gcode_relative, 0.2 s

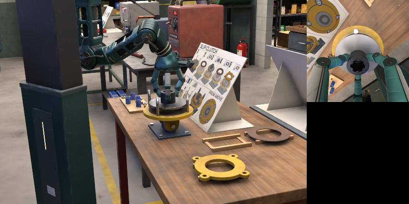R 192 -251 142, 0 1 -100, -93 37 1, 47, tips 0 -32 152, 28 16 153, -27 16 152. Base. Camera -868 -1098 529, 72 63 -29, 65 -76 -4

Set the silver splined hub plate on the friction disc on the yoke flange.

G91 G1 X0.6 Y0.2 Z-12.3 A0.0 B0.0 C0.0 S32.2
M100 (index) 1.2 -0.5 0.1
